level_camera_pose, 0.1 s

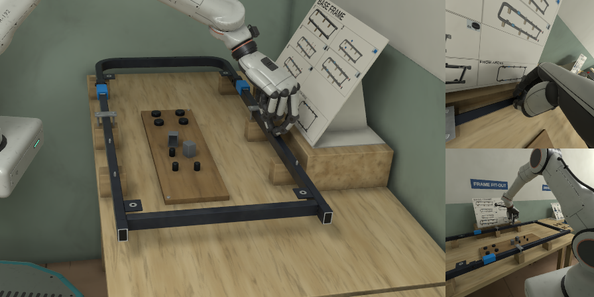R 168 652 1418, 5 100 -2, 85 -6 -53, 3, tips 20 55 175, 33 80 177, 8 77 176, -15 61 80, -31 60 72. Base. Camera 764, 3 45 89, 100 -6 0
R542663604505600498585494447003t500500500i500500500m500500500r500500500l500500500 B500500500

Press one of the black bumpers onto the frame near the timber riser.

R542664604504600498585495447000t503519493i498491497m500493497r500501500l501499501
